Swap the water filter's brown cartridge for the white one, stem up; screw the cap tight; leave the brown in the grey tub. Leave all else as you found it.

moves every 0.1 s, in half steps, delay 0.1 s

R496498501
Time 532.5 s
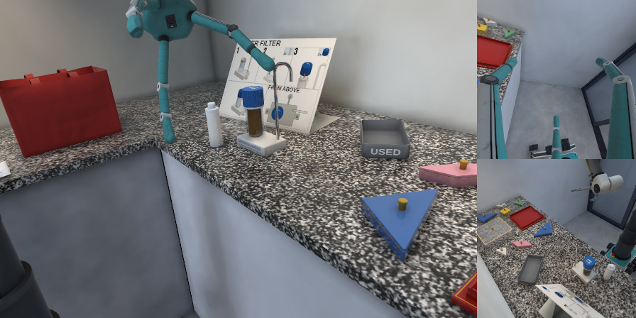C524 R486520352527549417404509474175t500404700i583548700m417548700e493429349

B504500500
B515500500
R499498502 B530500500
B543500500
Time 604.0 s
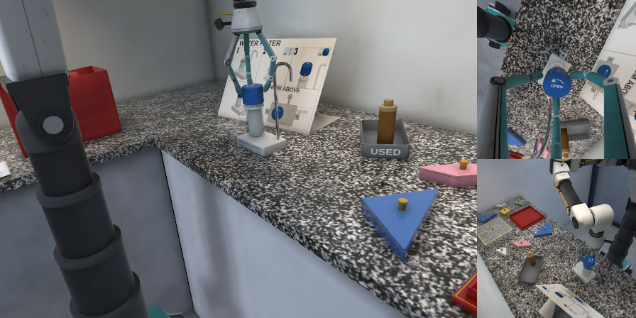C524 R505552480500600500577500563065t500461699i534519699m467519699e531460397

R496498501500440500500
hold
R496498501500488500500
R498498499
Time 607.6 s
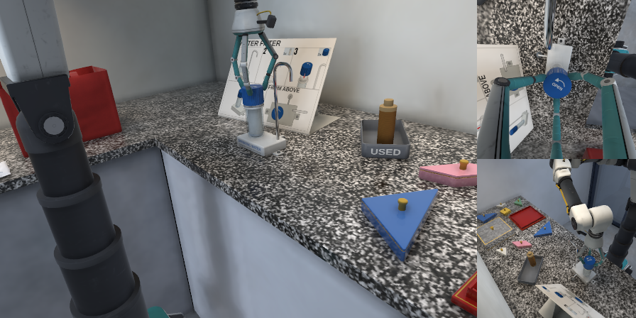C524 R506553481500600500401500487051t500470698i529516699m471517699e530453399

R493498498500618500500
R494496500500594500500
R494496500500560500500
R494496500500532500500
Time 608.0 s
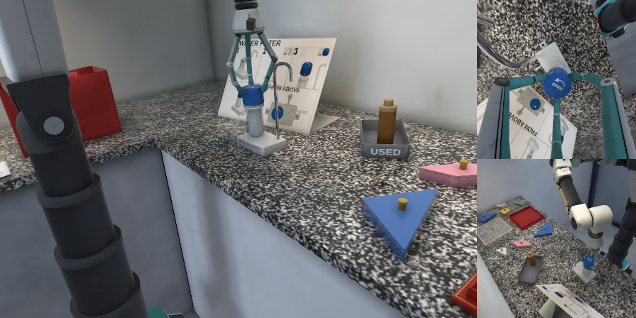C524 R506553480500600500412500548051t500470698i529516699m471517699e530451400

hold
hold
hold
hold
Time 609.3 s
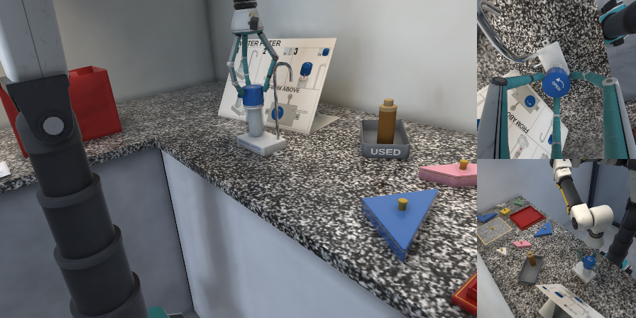C524 R506553480500600500403500524062t500463699i533519699m467520699e530452400

R498498501500362500500e503512497
R496498501499360498500
R496498501499360498500
R494498502500360500500t500501500
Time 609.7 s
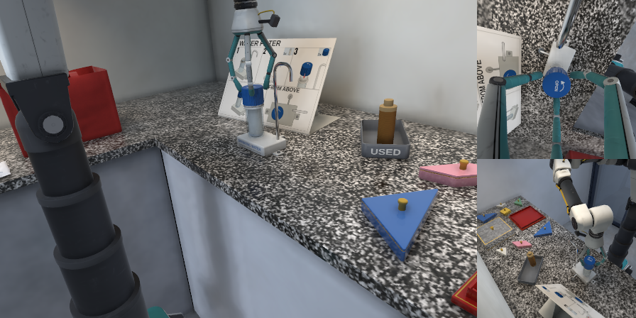C524 R506553481500600500414500449066t500460699i534519699m466520699e530454399

R496498501500358500500
R498498499500358500500
R496498499500358500500e501508498
R496498499500360500500
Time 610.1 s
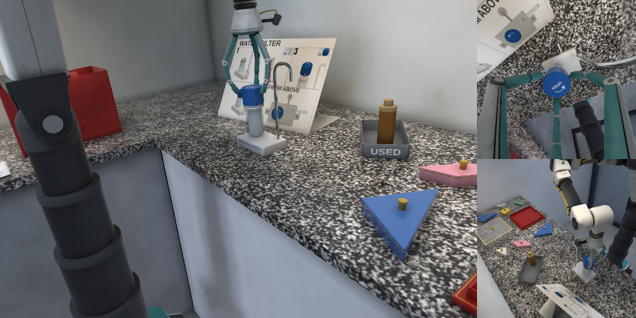C524 R506553481500600500477500403066t500461699i534519699m466520699e530456399

R496498501500360500500
R496498501500360500500
R498498499500358500500
R498498499500358500500
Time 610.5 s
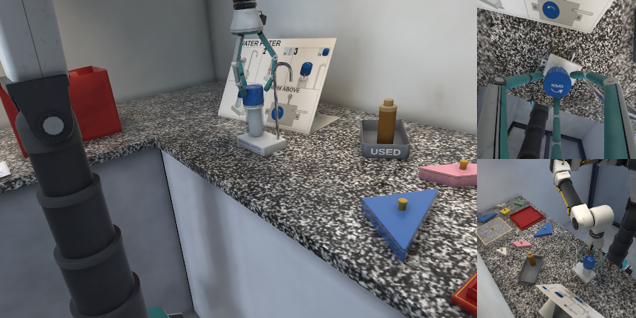C524 R505553481500600500553500415066t500461699i534519699m466520699e531457399

R496498499500358500500e501504498
R496498499500360500500
R496498499499360498500
R498498499499360498500
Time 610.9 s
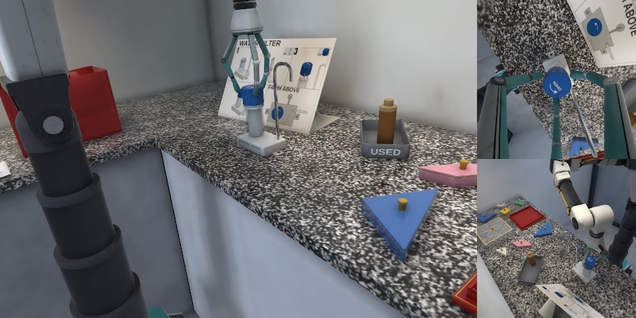C524 R505553481500600500598500480066t500461699i534519699m466520699e531458398

R498498499500358500500
R498498501500358500500
R498498501500362500500
R498498501500380500500e500502500
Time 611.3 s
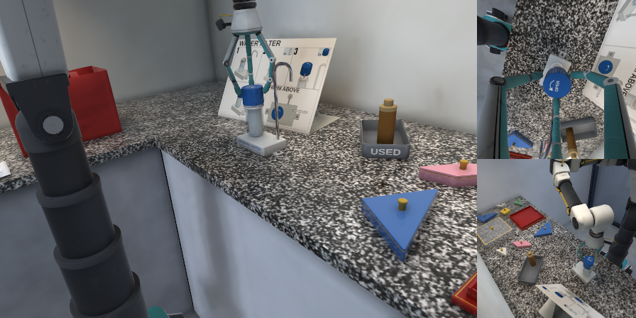C524 R505553480500600500583500556066t500461699i534519699m466520699e531460398

R498498499498404501500
R496498499499440498500
hold
R496498501500488500500
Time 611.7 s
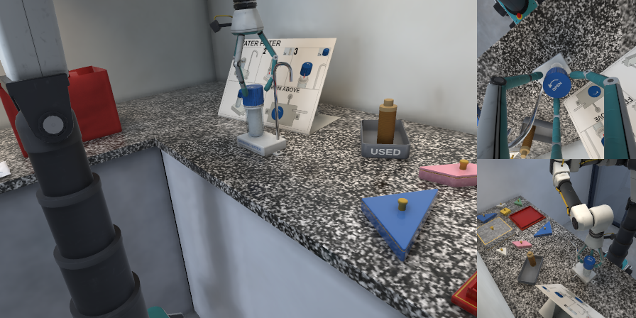C524 R505553480500600500545500589066t500461699i534519699m466520699e531460398

hold
hold
hold
hold
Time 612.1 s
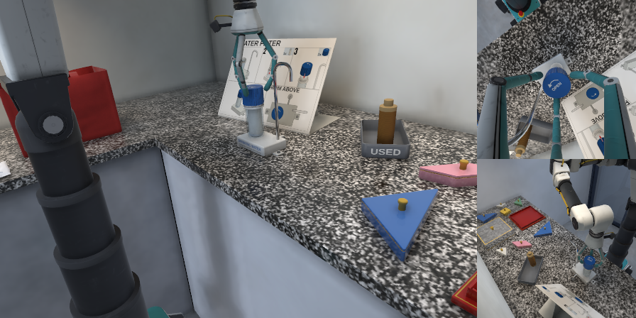C524 R505553480500600500542500591066t500461699i534519699m466520699e531460398

R498498499499504498500t500505500i496498500m504497500
hold
R498498501500506500500t500505500i496498500m504497500
R496498501500506500500t500505500i496498500m504498500
R496498501500512500500t500505500i496498500m501500500
